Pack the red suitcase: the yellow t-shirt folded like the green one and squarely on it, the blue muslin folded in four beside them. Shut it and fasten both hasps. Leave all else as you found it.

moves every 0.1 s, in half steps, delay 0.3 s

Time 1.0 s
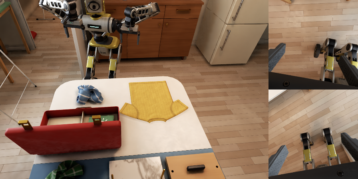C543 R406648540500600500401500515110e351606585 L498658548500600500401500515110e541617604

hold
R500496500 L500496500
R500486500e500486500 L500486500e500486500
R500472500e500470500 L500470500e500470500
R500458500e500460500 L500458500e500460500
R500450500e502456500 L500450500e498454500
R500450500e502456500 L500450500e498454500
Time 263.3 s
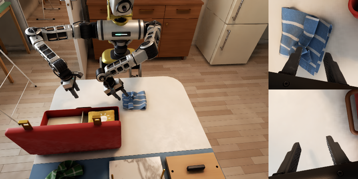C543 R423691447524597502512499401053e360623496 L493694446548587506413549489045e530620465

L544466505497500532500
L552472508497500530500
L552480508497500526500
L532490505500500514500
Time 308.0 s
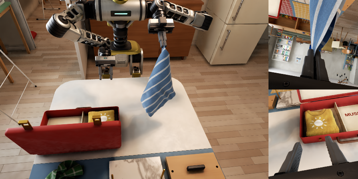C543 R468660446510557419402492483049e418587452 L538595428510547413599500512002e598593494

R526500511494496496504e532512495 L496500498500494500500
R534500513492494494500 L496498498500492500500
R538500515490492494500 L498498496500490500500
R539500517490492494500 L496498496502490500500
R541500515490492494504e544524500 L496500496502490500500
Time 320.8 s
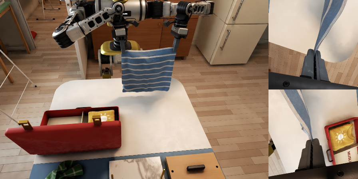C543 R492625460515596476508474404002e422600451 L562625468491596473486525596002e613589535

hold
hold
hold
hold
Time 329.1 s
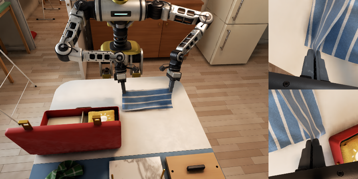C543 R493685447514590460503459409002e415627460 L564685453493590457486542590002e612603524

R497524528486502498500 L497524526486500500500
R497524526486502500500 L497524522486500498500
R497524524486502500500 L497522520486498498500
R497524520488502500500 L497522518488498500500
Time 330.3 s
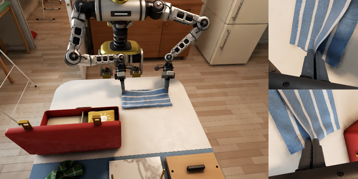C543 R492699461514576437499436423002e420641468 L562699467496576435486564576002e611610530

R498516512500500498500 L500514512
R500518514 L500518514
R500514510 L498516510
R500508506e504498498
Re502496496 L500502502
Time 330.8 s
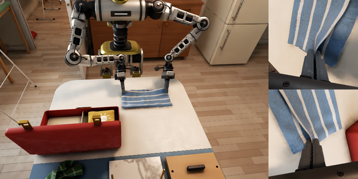C543 R492701462515576437498436423002e420642469 L562701468496576435485564576002e611611530

hold
hold
hold
R500500500500500502510 L498498498500500500506
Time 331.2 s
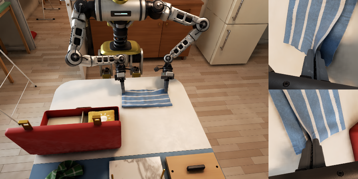C543 R492703463515576437498436423002e420642469 L562703469496576435485564576002e611612530

R498498498500500502512 L498498496500500500512
R500496496 L500496496
R500496498 L500496498
L500496498
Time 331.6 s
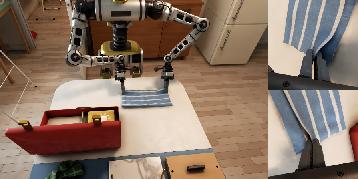C543 R491702463514576437499436423014e420642469 L562702469496576435485564576014e611612530

R500498502502498500500 L500498500
R498496508506498500500 L500498510506500500500
R497494518512498500500 L499494520512502500500
R497490524516498501500 L497490526518502501500
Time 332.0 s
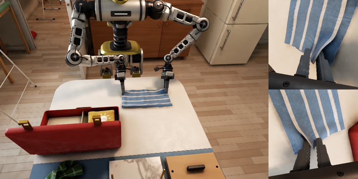C543 R491702463515577438499437422014e420642469 L562702469496576436485563576014e611612530

R497486526520498503506 L497488526522502501506
R497480522526498503500 L499480522526504501500
R497470518532498503510 L499470518530504503510
R500458510532496503500 L498458512532504503500
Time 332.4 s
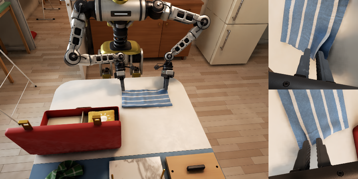C543 R491700468515583447501446416020e418641468 L561700474495584445486554583020e612608532

R500452504530496503500e487464478 L498452504530504503500
R500468502518498501500 L498468502520502503500
R502488500
hold
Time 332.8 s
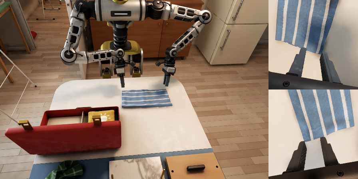C543 R491691470514594468504467406030e415635464 L561691476492593465488534593030e613602534

R500500498500500500500
L500500500
R500500500500500500503 L500500498500502500503
R504498500502508500500 L500496490502508500500
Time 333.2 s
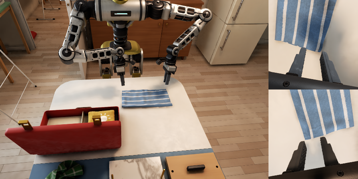C543 R491690471514594470504469405030e415634464 L561690476491594468488531594030e613602534

R508496500506516500503 L501494480504516500505
R510496500508520500500 L503494476506522500500
R510496500508522502505 L503492474508524500504
R512496502508524502500 L501492472508524500500
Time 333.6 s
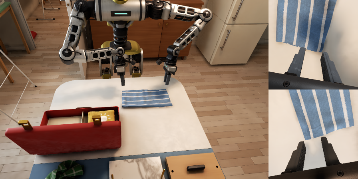C543 R492689470513595472499471404036e416635464 L561689474489595470494529596036e613601533

R516496503508524500504 L499492470508526500505
R516496501508526500500 L499494468508530500500
R518496501508528500505 L497494468508530500505e492494456
R520498501510530500500 L497494468508532498500
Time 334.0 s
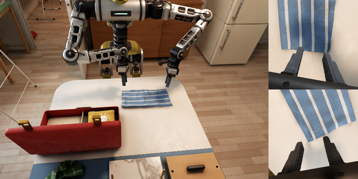C543 R494688471507597476482477404045e421637465 L561688468484596479512523597045e612601528

R520498501510532502504 L497496468510534498504
R522498501510532500500 L493498468510534500500
R524498501508532498500 L491498466508534500500
R524500501506534498500 L487500466506536498500
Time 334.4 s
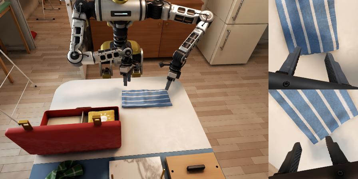C543 R499688471501598483458485411054e427640466 L560686460480598492538516591054e610600518

R528502503506534498500 L485502465506536498500
R530504503506534496500 L479502465506536498500
R530504501504534496500 L473504465506536498500
R530504501504534498500e532506509 L469504465506536496500
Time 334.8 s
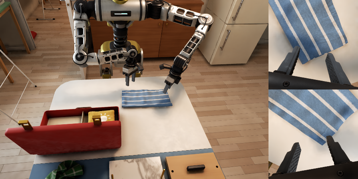C543 R504688471498599488439489422054e434643469 L558686453480598501558511580054e606601507

R532504501504534498500 L467506467506536496500
R532506501504534496500 L465506473504536498500
R532508503506532496500 L463506479504534498500e458504451
R530508501504530496500 L463508483504532498500e458502455
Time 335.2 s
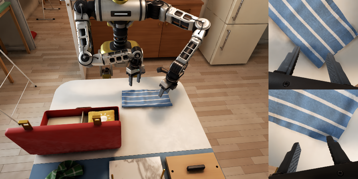C543 R512689471498600492418494443054e441645471 L550688445484598512581506559054e598603494

R528508499502530496500 L462510487504532498500
R528512501502528496500 L462516493504530498500
R528518501502526498500 L460520493502528498500
R526522501502526498500 L460524495502526498500
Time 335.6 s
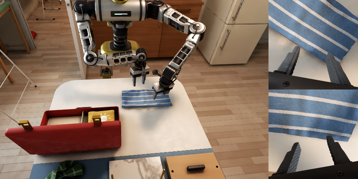C543 R517691472499600496408497461054e447646475 L543689442489598518592503540054e589605484

R524522501502524496500 L460526495502524498500
R522522499502522498500 L460526495500522498500
R520520501502518498500 L466524495500520498500
R512512500500510498500 L480514497500512498500
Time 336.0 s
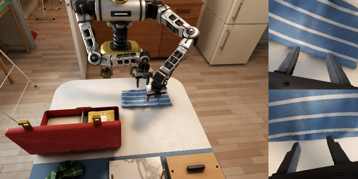C543 R524696472500600498402499481054e452648479 L533695441495597522598501519054e580609478

hold
hold
hold
R500516498 L502516500
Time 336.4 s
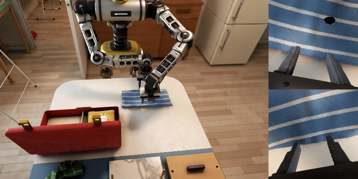C543 R526698472500600498401500488054e454648481 L530697440498597522599500511054e574611475

R500532498 L502530498500498500500
R500534500 L500532500
R502524500 L500524500
R500514500 L500514500
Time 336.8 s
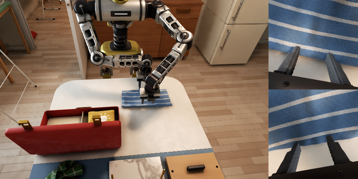C543 R526702471500600498401500488054e454649481 L530701440497597522599500512054e573613475

hold
hold
hold
hold
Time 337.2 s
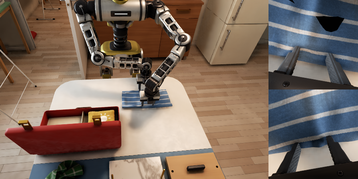C543 R526705471501600498401500488054e454650482 L530704440497597522599500512054e572615475

R500502500 L500504500
R500504500 L500506502
R500506500 L500508502
L500508502
R500502500 L500508502
R500504500 L500510502
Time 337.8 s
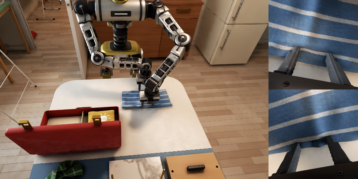C543 R526705471500600498401500488054e454650482 L530705440497597522599500512054e572616476

hold
R500504500
R500506500 L500508502
hold
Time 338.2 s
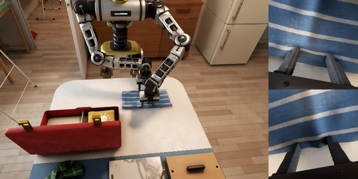C543 R526706471501600498401500488054e454650483 L530705440497598522599500512054e572616476

R500506500
hold
hold
R500506500500502500494 L500508502502500500494
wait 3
R500506500502500500495 L500506502500500500495
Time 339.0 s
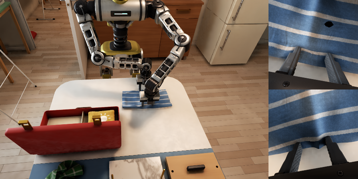C543 R526706471501600498401500489048e454650483 L530705440497597522599500512049e572616476

hold
L502508502500500500497
hold
hold
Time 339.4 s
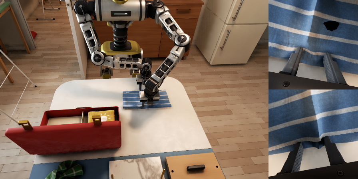C543 R526706471501600498401500488044e454650483 L530705440497598522599500512041e572616476

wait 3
L502508502502500500503
hold
hold
L500510502500500500497
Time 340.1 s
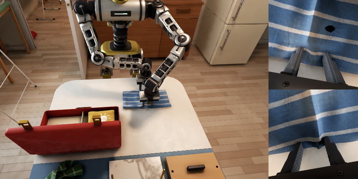C543 R526706471501600498401500489044e454650483 L530705440497597522599500512044e572616476

hold
L502508502
hold
hold
